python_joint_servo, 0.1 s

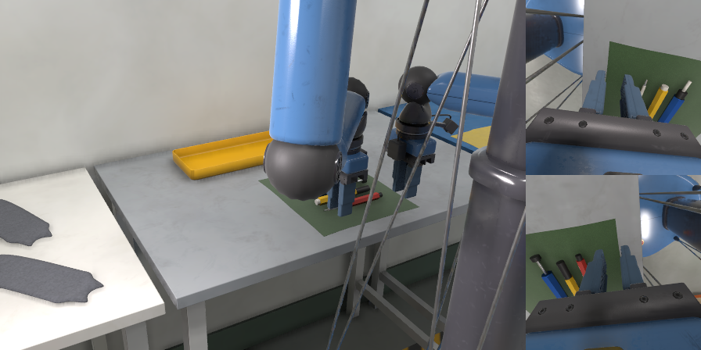R joints -35 -29 121 0 -92 -53, 222 -115 52, 0 0 -100, -100 3 0, 24. L joints -48 -22 116 0 -95 -43, 229 51 52, 0 0 -100, 100 -2 0, 25. Torso joints 773. Base. Camera -506 643 574, 78 -44 -44, -49 -87 0
right.servo_j([-0.618, -0.511, 2.113, 0.002, -1.600, -0.928])
right.gripper.move(0.024)
left.servo_j([-0.837, -0.377, 2.033, 0.001, -1.652, -0.758])
left.gripper.move(0.025)
torso.move(0.773)
base.move(0.000, 0.000, 0.000)

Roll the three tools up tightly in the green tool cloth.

right.servo_j([-0.619, -0.511, 2.113, 0.001, -1.600, -0.927])
left.servo_j([-0.836, -0.377, 2.033, 0.001, -1.654, -0.758])
